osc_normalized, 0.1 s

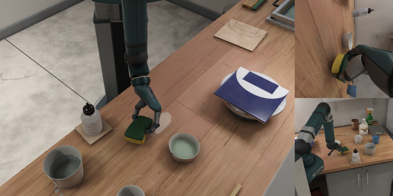R 588 73 43, 49 -41 -77, 64 77 0, 42, tips 16 17 124, 21 72 125, 4 75 126. Camera 1136 52 798, -67 5 -74, 6 100 0

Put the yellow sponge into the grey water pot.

[0.010, -0.012, 0.025, 0.013, -0.001, -0.029, 0.39, -0.001, -0.010, 0.000, 0.000, 0.013, 0.000, 0.000, 0.000, 0.000]
